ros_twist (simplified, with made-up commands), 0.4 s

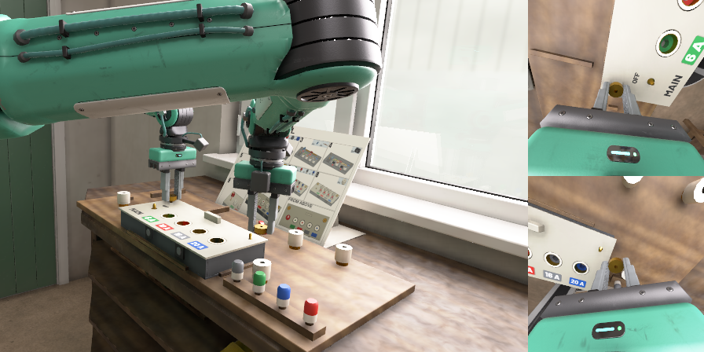R 571 -254 884, -1 -1 -100, 52 -86 0, 27. L 578 81 863, -1 0 -100, -100 -5 1, 25. Base. Camera 40 -778 1145, 69 69 -21, 71 -70 8

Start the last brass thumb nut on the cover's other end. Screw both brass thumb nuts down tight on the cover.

right_twist: {linear: {x: 0.013, y: 0.078, z: -0.011}, angular: {x: 0.00, y: 0.00, z: 0.34}}
right_gripper: {position: 0.000}
left_twist: {linear: {x: 0.001, y: 0.001, z: 0.000}, angular: {x: 0.00, y: 0.00, z: 0.00}}
left_gripper: {position: 0.000}
cmd_vel: {linear: {x: 0.000, y: 0.000}, angular: {z: 0.000}}
